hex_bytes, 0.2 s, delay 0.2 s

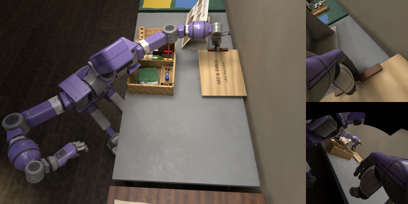R -396 1021 419, 34 88 33, 64 -47 61, 30, tips 15 24 124, 21 69 126, 4 69 125, -13 69 122. L 412 1141 1215, 15 95 -26, -10 -24 -97, 13, tips 15 -33 123, 18 -61 124, 5 -62 124, -10 -42 56. Base. Camera 1202, -4 83 56, 100 4 0

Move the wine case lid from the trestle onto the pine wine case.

800800800800800800AF18008008008008008008008008008008008008068017F67F77FD801FFF800800800800800800800800800800800800800800800
